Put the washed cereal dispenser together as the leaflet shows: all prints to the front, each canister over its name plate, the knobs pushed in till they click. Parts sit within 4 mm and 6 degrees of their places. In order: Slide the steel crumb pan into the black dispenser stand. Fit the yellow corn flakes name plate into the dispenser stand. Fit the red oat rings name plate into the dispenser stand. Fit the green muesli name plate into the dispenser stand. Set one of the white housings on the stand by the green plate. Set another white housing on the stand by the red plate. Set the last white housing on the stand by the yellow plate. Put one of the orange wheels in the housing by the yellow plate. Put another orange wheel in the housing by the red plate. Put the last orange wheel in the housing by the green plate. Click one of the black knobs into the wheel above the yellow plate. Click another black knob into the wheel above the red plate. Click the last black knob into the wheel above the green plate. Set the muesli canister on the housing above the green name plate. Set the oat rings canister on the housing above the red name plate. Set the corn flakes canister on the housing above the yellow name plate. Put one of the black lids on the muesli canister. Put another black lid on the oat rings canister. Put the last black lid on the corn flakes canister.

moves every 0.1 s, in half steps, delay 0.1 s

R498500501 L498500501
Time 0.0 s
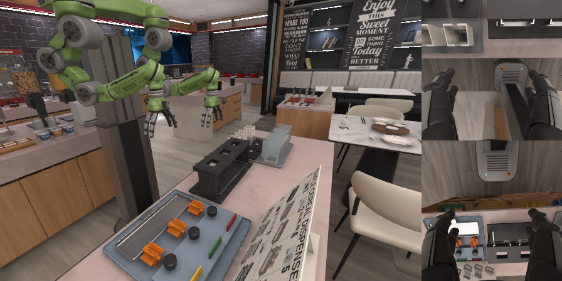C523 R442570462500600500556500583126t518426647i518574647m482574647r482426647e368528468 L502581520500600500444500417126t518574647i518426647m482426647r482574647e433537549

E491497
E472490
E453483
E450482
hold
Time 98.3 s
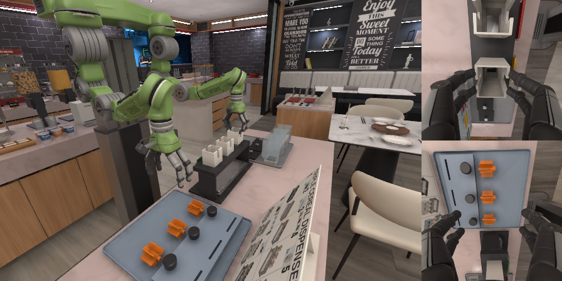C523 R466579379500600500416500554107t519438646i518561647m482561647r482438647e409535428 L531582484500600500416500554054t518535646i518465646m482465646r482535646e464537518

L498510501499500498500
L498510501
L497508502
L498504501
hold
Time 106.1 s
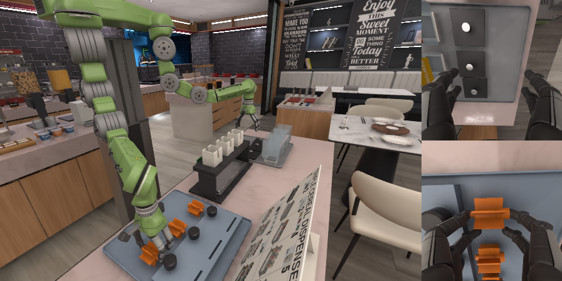C523 R454629356500600501416500554061t519458646i518535647m482528646r482471646e409550417 L558601546500600500416500554118t518566647i518433647m482433647r482567647e482544535

R500388500t500516498i500477494m500483495r500517495
R500386504m500487496r500513496
R508390516t500512499i500482496m500496499r500504499
R518396529t500508500i500488498m500507503r500493503
R530410547t500505500i500492499m500511504r500489504
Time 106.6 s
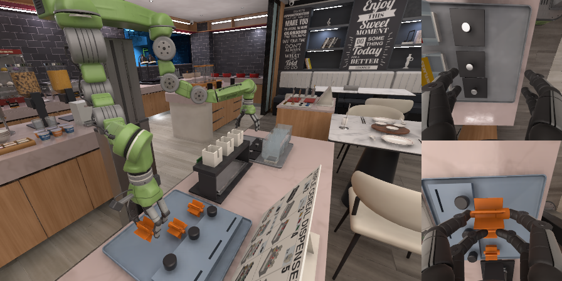C523 R455600358501600500416501554060t519458646i518534646m482515642r482484642e408542421 L558601546500600500416500554118t518566647i518433647m482433647r482567647e482544535

R540424567t500504500i500495499m500512503r500488503
R547446582t500503500i500496500m500509502r500491502
R552462590i500495499m500505500r500495500
R556472592t500507499i500490498m500497499r500503499
R557478594t500512498i500482496m500489497r500511497
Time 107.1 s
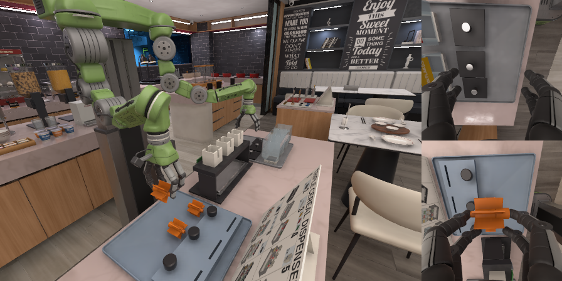C523 R467584378500600500416501554061t519457647i518535647m482529646r482471646e410538428 L558601546500600500416500554118t518566647i518433647m482433647r482567647e482544535

R555480595t500517497i500477494m500484495r500516495
R554480593t500515498i500479495m500489497r500511497
R554480593t500510499i500484497m500499500r500501500
R555478595t500506499i500489498m500508503r500492503
R555480595t500504500i500492499m500512504r500488504
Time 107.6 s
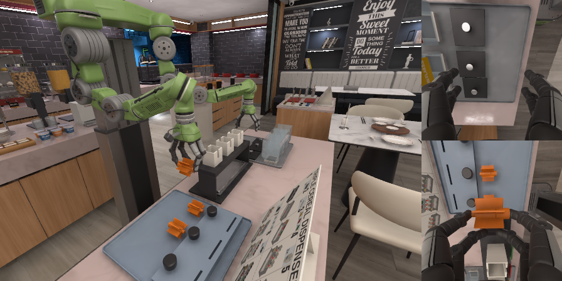C523 R483579403500600500416500554059t519459646i518534646m482516642r482484642e415537435 L558601546500600500416500554118t518566647i518433647m482433647r482567647e482544535

R554480593t500503500i500495500m500511503r500489503
R553480592t500502500i500497500m500509501r500491501
R555478591t500504500i500494499m500503500r500497500
R554480593t500508500i500489498m500496499r500504499
R554478593t500513499i500482496m500488497r500512497
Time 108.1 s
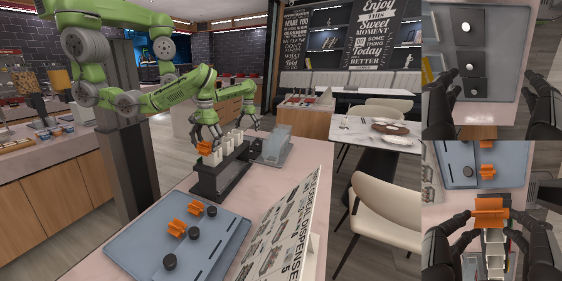C523 R496574426500600500416500554061t519458646i518535647m482529646r482471646e424535439 L558601546500600500416500554118t518566647i518433647m482433647r482567647e482544535

R554478593t500516498i500478495m500485496r500515496
R553480592t500513498i500480495m500491497r500509497
R553480592t500509499i500485497m500501501r500499501
R553478592t500506500i500490499m500509503r500491503e555468538
R553478592t500504499i500493499m500512503r500488503e559466541 Le503494501
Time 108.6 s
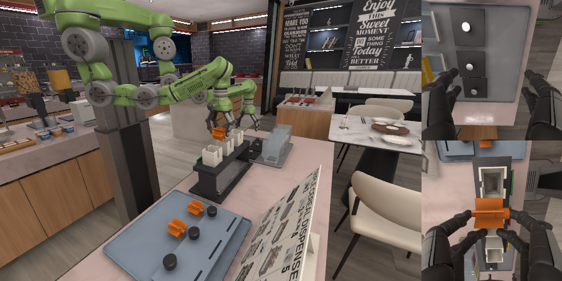C523 R512569451499600500416499554059t519459646i518534646m482516642r482484642e438530448 L559601546500600500416500554118t518566647i518433647m482433647r482567647e482544535

R553478592501502497500t500502500i500495500m500510502r500490502
R555480591i500496499m500508501r500492501
R555482591t500506500i500492499m500501500r500499500
R552502586t500510499i500486497m500492498r500508498
R544526574t500516497i500478494m500483495r500517495
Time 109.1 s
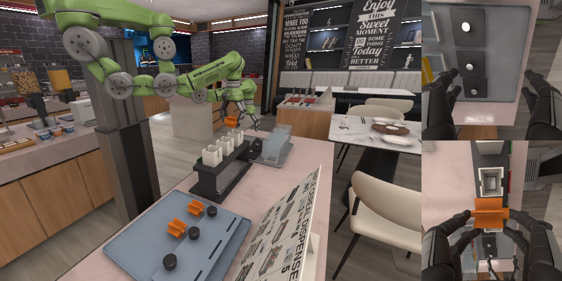C523 R527565476499600500416499555061t519457647i518534647m482529646r482470646e454520460 L559601546500600500416500554118t518566647i518433647m482433647r482567647e482544534

R527546547t500517497i500476494m500484495r500516495
R510554520t500514498i500480495m500493498r500507498
R500536504t500509499i500486497m500505502r500495502
R496512498t500506500i500490499m500512504r500488504
R495502496502500499500t500504500i500493499m500513504r500487504
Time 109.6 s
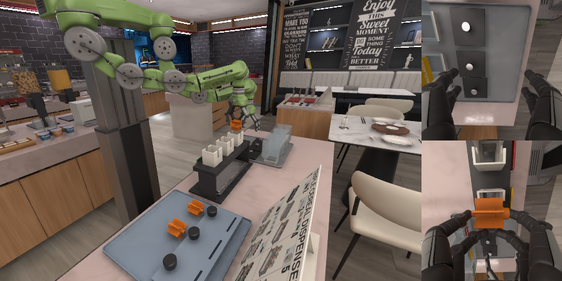C523 R534575488499600500416500555059t519459646i518534646m482515642r482485642e460518466 L559601546500600500416500554118t518566647i518433647m482433647r482567647e482544534

R496500498t500502500i500496500m500511503r500489503
Ri500496500m500507501r500493501
Rt500504500i500494499m500509501r500491501
Rm500519501r500481501
Rm500519501r500481501
